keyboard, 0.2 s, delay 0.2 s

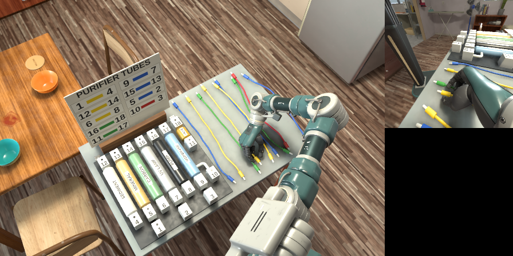R 248 1271 601, 34 81 -48, -83 1 -56, 11, tips 15 28 124, 16 65 125, 6 44 74, -10 40 66, -21 39 59. Base. Camera 2092, 0 87 50, 100 1 0

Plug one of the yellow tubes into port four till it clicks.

> f2
